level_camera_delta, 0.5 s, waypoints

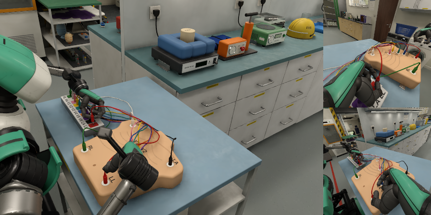R -115 527 538, -62 72 29, 42 0 91, 6, tips 18 32 107, 18 62 108, 7 43 74, -10 41 66, -21 39 59. L -246 620 865, 3 67 -74, -100 4 0, 1, tips 18 -36 106, 18 -58 108, 6 -45 62, -10 -43 56, -22 -42 51. Base. Camera 1523, 3 53 84, 100 -5 0

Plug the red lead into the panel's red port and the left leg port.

R500500499500500500499t500500500i500500500m500500499r500500499l500500500 L500510502500500500499t501493497i501506497m500501500r500500500l500500500 B500500500
